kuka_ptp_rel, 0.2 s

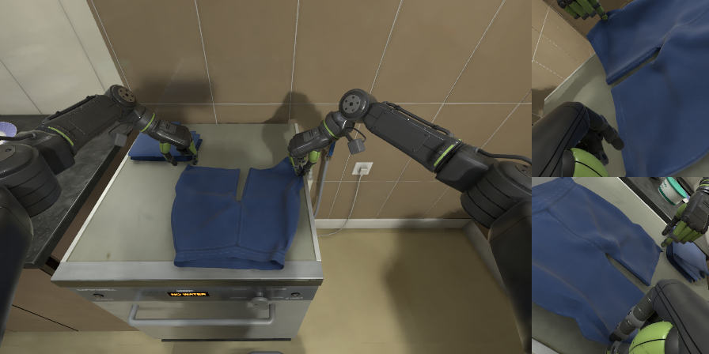R joints 77 29 -76 67 106 -69 -58, 567 -96 69, 4 0 -100, 3 100 0, 0, tips 14 39 125, 17 52 126, 6 45 63, -10 43 56, -22 42 51. L joints 84 29 -93 35 129 -74 -90, 628 243 51, 8 0 -100, -8 100 0, 26, tips 15 -18 124, 15 -75 126, 6 -43 74, -10 -40 66, -21 -39 59. Torso joints 409. Base. Head 0 46. Camera 105 1 529, 69 0 -72, 0 -100 0

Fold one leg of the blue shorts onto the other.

R: PTP_REL {A1 0.34, A2 -0.01, A3 0.19, A4 -0.22, A5 0.12, A6 -0.46, A7 -0.01}
L: PTP_REL {A1 0.16, A2 -0.38, A3 0.23, A4 -0.98, A5 0.17, A6 -0.96, A7 -0.01}
L: GRIP(26.0)
